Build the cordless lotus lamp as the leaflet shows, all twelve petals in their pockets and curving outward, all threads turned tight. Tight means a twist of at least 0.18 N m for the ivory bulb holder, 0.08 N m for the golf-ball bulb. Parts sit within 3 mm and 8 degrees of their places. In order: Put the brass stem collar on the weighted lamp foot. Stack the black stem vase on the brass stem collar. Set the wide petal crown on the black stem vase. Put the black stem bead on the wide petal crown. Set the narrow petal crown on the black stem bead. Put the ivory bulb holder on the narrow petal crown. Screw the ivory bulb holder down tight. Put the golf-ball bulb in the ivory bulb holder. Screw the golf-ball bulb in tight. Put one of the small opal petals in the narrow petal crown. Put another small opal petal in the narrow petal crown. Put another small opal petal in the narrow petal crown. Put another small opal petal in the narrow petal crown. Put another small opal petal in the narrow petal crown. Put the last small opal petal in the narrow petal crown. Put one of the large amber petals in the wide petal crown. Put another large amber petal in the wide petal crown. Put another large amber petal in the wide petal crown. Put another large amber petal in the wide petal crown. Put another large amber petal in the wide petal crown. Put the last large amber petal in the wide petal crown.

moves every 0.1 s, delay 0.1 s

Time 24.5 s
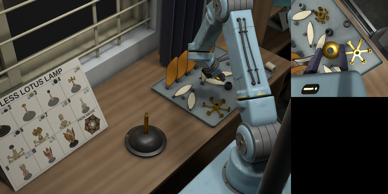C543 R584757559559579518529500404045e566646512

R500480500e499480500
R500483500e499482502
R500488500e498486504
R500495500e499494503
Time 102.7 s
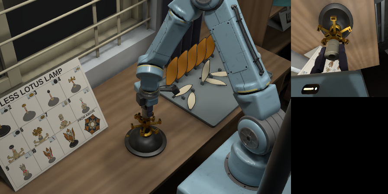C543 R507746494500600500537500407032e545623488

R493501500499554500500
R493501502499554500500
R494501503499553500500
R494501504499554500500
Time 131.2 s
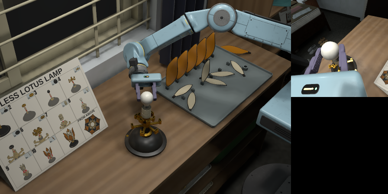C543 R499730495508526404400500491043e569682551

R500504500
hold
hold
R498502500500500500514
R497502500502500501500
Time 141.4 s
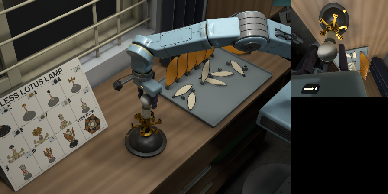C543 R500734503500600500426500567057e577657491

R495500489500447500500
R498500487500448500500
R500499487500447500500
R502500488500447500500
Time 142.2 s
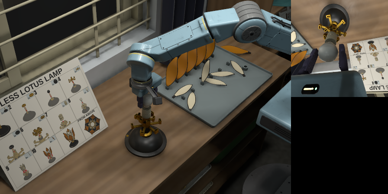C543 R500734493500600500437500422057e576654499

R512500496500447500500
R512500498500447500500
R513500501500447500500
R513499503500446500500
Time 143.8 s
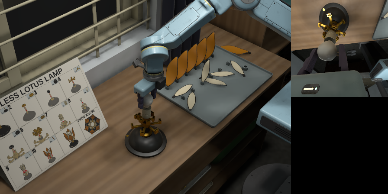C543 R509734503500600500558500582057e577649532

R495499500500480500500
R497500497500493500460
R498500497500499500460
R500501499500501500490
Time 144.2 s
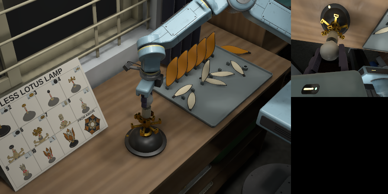C543 R507734503500600500535500594044e575653536

R500501499500501500490
R500500500500501500490
hold
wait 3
R502500500499513500500
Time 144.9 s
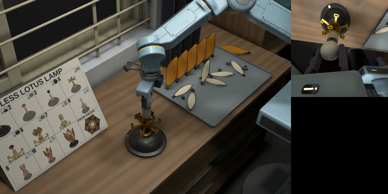C543 R507734503500600500536500593043e575653535

R504501498499528500500
R506501496500539500500e504488486
R506501495500545500500e505487483
R505501493499549500500
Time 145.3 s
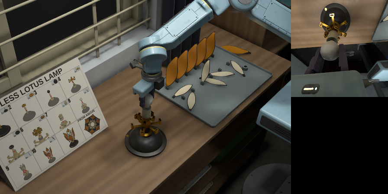C543 R508734502500600500566500575043e576650533

R504501493500550500500
R502501492500550500500
R501501492500552500500
R499501492500553500500
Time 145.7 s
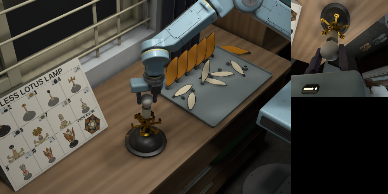C543 R510734498500600500600500509043e578647526

R497501492500552500500
R496501493500554500500
R494501494500555500500
R492501495500556499500
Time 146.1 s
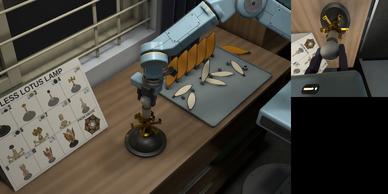C543 R509734494500600500576500434043e578646518

R492502497500556499500
R492502499500556500500
R491502501500556499500
R491502503500556499500
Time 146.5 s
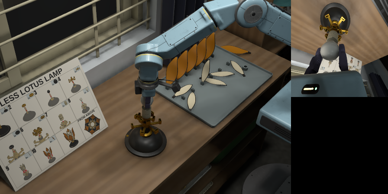C543 R504734492499600500500500400042e577649510

R493502505500555499500
R494502507500555500500
R495502508500555499500
R497502509500555499500
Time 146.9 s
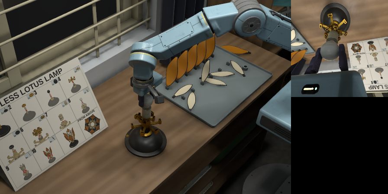C543 R500734494499600500424500435042e576652504

R499502510500555499500
R501502510500555499500
R503502510500555499500
R505502508500550500500
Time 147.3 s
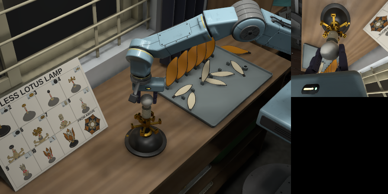C543 R499734499500600500401500514043e576654500

R505502506501541499500
R504502504500528499500
R502502502500514500500
hold
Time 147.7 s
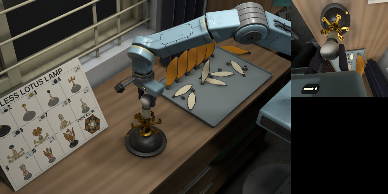C543 R501734502499600500428500569043e577653496

hold
R501502501500504499500
R502502501500508499500
R502502501500510500500
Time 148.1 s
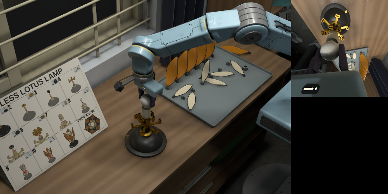C543 R501734502500600500432500574043e577653496

R502502501500510500500
R502502501500510499500
R502502501500510499500
R502502501500510500500
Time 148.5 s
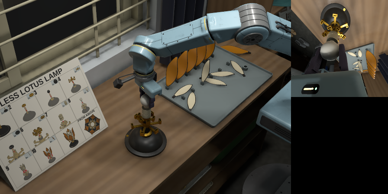C543 R502734502500600500445500584043e577653495

R502502501500510500500
R502502501500509499500
R502502501500509500500
R502502501500510500500
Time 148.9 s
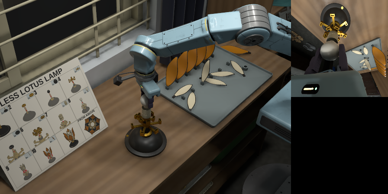C543 R502734503500600500459500591043e578653493

R502502501500510499500
R502502501500510499500
R502502501500510500500
R502502501500510500500
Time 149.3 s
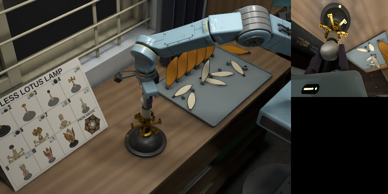C543 R503734503500600500474500597043e578653492

R502502501500509500500
R501502501500506500500
hold
hold
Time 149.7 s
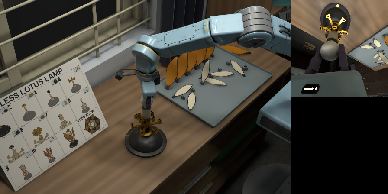C543 R504734503500600500487500599043e579653491

R501502501500502500500
R501502501500505500500
R502502501500506499500
R501502501500506500500
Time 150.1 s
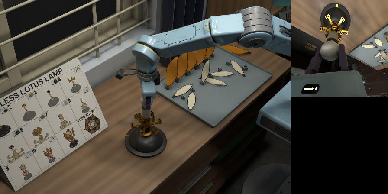C543 R504734503500600500491500600043e579653490

R501502501
hold
hold
R500502501500500499512
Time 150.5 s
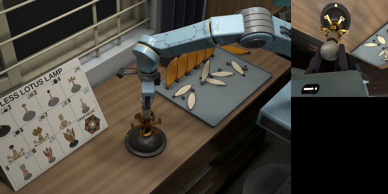C543 R504734503500600500496500600043e579653489

R500502502
R500502504500500500500
hold
R500500501
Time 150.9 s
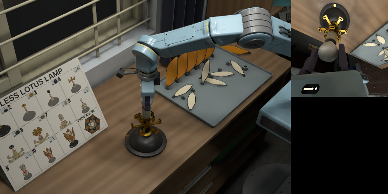C543 R504734504500600500497500600055e579653490

hold
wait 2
R500496500
R500490500
R500483500
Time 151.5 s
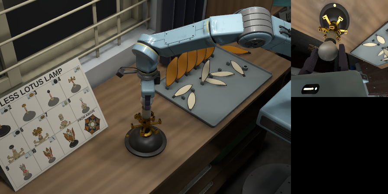C543 R504733504500600500496500600055e579653490

R500480500
R500483500
R500489500
R500495500
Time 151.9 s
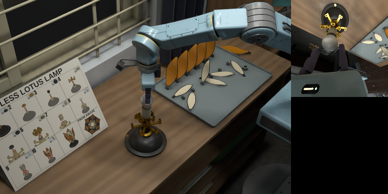C543 R504726504500600500496500600055e581650491

hold
R500500500
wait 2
R500496500
R500492500
R500488500
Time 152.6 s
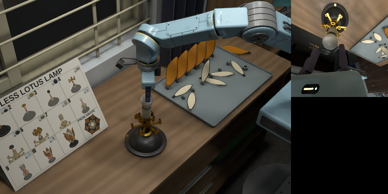C543 R504724504500600500496500600055e581649491

R500486500
R500487500
R500490500
hold
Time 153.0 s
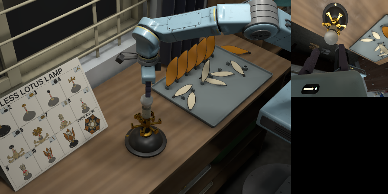C543 R505719504500600500496500600055e582647492

hold
R500500500
hold
B500501500
B500508500
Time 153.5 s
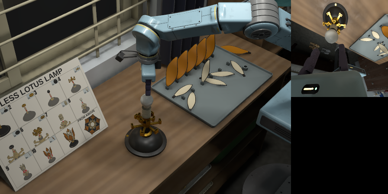C543 R505717504500600500496500600055e583646492

B500520500
B501534500
R499501499 B501545500
B500553499
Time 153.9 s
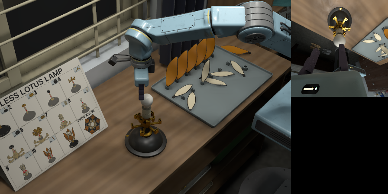C543 R497717497500600500496500600055e577646486

B500558499
B500558500
B500553500
B501545500
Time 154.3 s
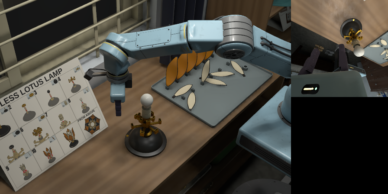C543 R480717478500600500496500600055e560646468

B500535499
B499524500
B500510500
hold
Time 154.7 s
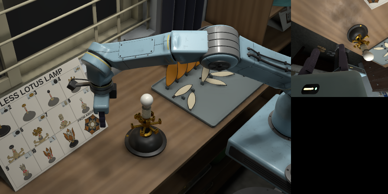C543 R470717468500600500496500600055e549646456

hold
hold
hold
hold
R505500505
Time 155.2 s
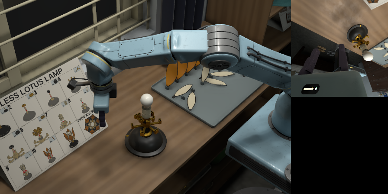C543 R471717469500600500497500600055e549646456

R512500513500501500486
R522500523499505501500
R530501532498511502500
R536503539497518502500
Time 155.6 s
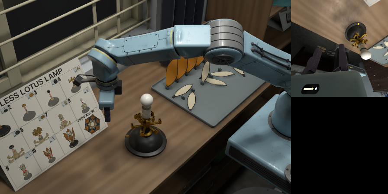C543 R476717474499600499500501600042e552641457

R539504542495524502500
R539505542494527503500
R540506544494529503500
R540507543493528502500
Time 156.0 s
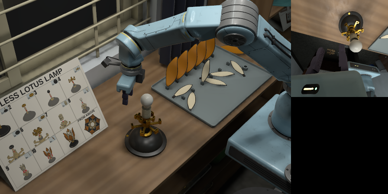C543 R492719493494600493533508594041e560630463

R540508543493528501500
R540509544492528500500
R539510542492527500500
R539510542492527500500
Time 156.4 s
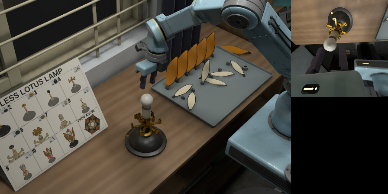C543 R510723512487598486570519569041e564624473

R540511543491528499500
R539512543490527499500
R539513543490527499500
R539513542489527498500
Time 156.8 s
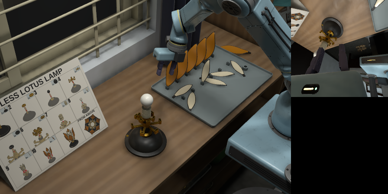C543 R527728531481596479591525532041e563624487

R538513542489526497500
R539514542489526497500
R539514542488526497500
R538515542488525496500
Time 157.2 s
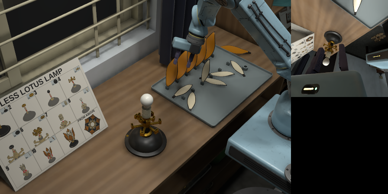C543 R545734550474593473596524488041e561629506

R538516542487525495500
R539517541487525495500
R539518541487524495500
R535518538490518496500
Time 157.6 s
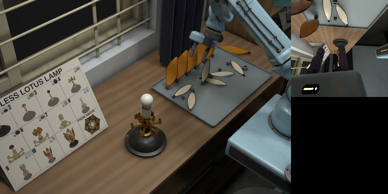C543 R562741568468588466585511449041e562639529

R528518531493511497500
R521518522496507498500
R514518515
R506515507
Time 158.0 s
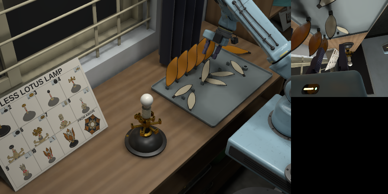C543 R575749583465586462573500431041e567651546

R502512502
R500507499
hold
hold
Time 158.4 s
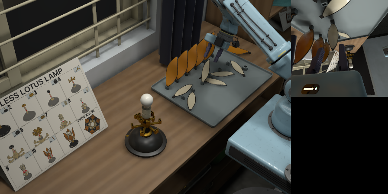C543 R577754584465586462573500431041e567655550

hold
hold
R498504499500501500500
R496509497
R494513494
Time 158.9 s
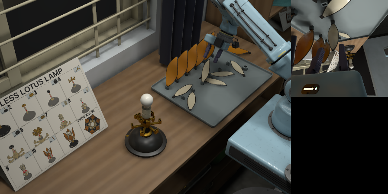C543 R576755584464586463572500430041e567656550

R494515493500501500500
R495512495
R497507498500500500492
hold
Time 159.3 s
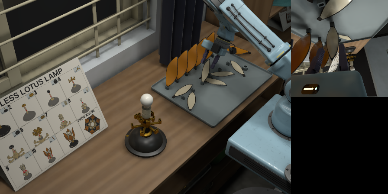C543 R573761582464586463571500430041e564659549

R499501500500500500461
R498500501
R498500502
hold
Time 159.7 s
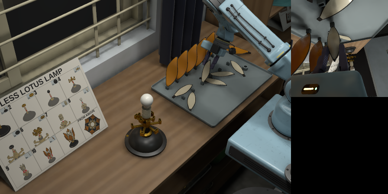C543 R573761582465586463572499430027e563660549

hold
hold
R499496501
R499491501
R500483500
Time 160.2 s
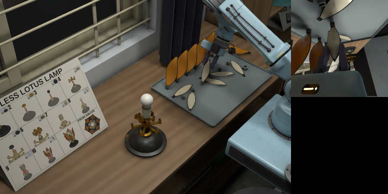C543 R573761582465586462572499430027e563660549

R499478498501500501500
R491475492502498500500
R481475483503493499500
R471477474507484499500
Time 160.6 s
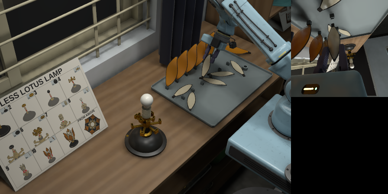C543 R571752581464586464572501431027e564652544

R465481468510476498500
R460482464511471497500
R459484464510470497500
R459485465509468497500
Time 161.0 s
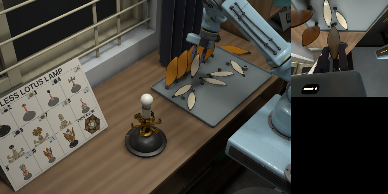C543 R556743567479592467591506459027e557642523

R458486464507467497500
R459486464505468496500
R458486465505468496500
R458487465503467495500e496498468
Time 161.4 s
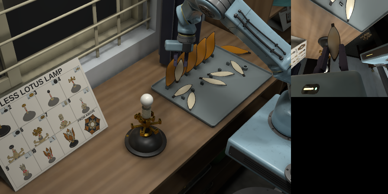C543 R538736551499596472600503507027e552638502

R459487464501467494500
R459487464499468494500
R460488464498469494500
R460488464497468493500
